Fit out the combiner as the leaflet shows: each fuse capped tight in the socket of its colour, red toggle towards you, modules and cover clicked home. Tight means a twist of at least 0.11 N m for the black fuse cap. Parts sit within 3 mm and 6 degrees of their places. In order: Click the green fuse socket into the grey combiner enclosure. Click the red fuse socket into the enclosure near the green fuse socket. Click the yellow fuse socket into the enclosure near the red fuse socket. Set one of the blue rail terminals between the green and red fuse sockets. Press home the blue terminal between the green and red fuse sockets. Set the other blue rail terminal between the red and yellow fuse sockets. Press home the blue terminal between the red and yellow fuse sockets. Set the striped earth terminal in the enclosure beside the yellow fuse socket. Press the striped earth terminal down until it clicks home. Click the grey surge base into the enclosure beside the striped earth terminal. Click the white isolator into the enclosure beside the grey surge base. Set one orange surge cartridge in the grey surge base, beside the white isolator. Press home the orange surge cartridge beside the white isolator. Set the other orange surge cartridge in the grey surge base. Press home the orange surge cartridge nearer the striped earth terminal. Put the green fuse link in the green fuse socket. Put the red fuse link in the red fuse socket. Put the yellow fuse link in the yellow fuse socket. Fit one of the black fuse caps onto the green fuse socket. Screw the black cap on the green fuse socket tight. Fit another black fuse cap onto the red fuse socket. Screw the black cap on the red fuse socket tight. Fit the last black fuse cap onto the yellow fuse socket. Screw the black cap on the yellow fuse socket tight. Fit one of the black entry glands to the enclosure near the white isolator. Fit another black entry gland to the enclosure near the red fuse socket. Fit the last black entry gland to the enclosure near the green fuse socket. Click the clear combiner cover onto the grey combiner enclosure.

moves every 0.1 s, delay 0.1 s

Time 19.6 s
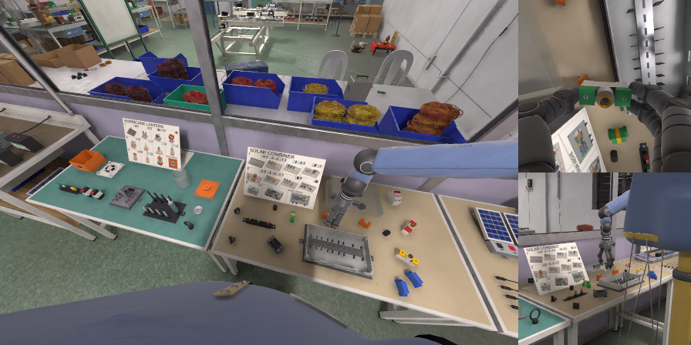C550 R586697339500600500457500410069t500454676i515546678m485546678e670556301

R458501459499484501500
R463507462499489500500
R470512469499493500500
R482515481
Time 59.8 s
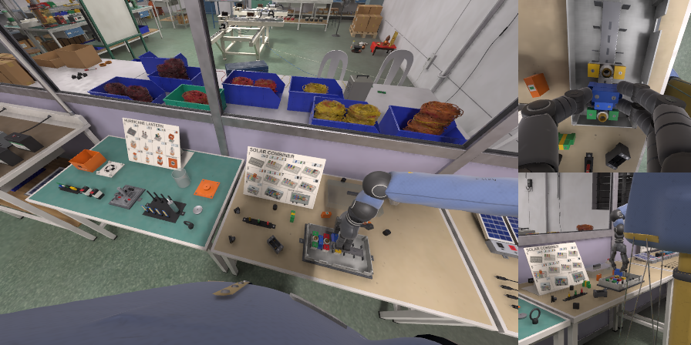C550 R588699317499600498479498402036t500471677i515528678m485530678e681571282

R499507498501501499500
R499512498
R499516499500500499500
R499515499
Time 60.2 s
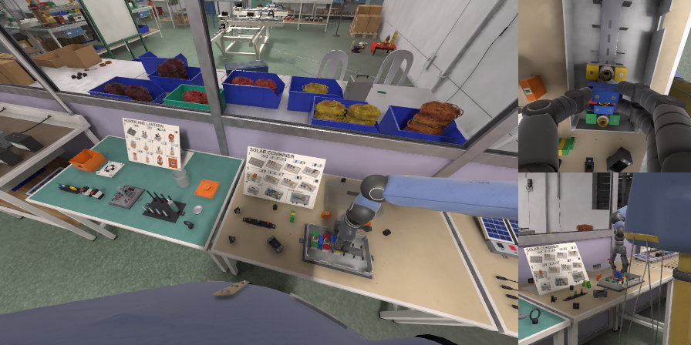C550 R588705317500600499478499402036t500471677i515528678m485530678e680574283

R499512499
R499509499
R499507499
R499503499
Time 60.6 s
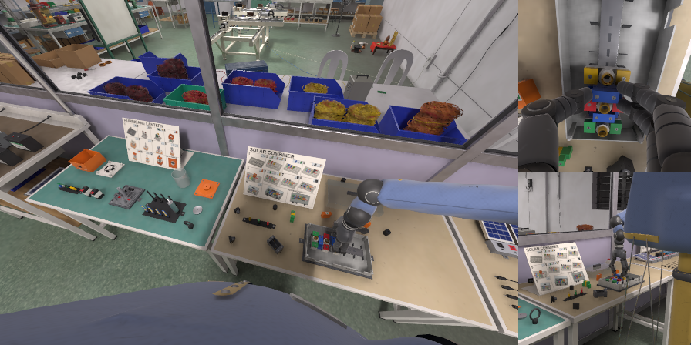C550 R589710317500600498478499402036t500471677i515528678m485530678e680577283

hold
hold
Rt500504499i500498500m500495499
Rt500501500i500499500m500498500
Rt500499500i500501500m500501500
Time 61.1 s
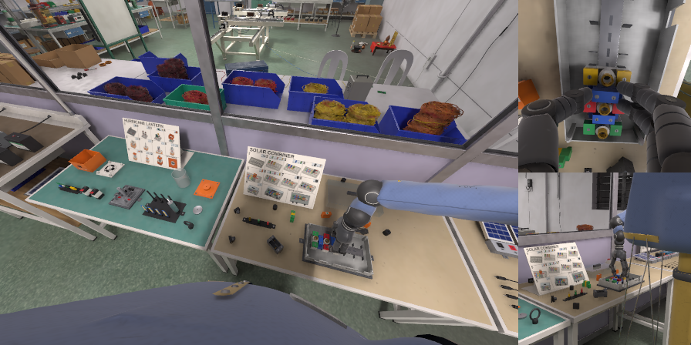C550 R589710317500600498478499402036t500470677i515528678m485530678e680578283

Rt500498500i500502500m500502500
Rt500497500i500504500m500504500
Rt500496500i500505500m500505500
Rt500496500m500505500
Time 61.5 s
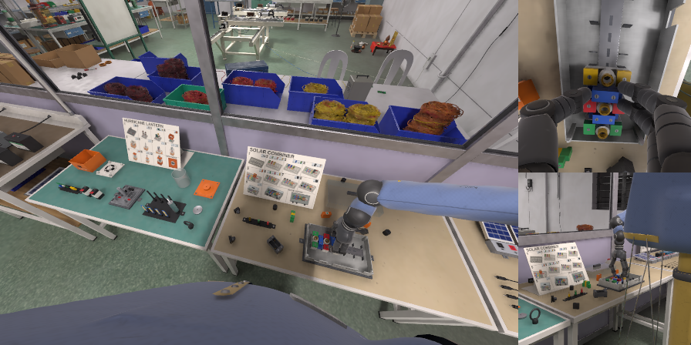C550 R589710317500600499478499402042t500467677i515531678m485532678e680578283

Ri500503500m500505500
Rm500502500
hold
Rm500499500
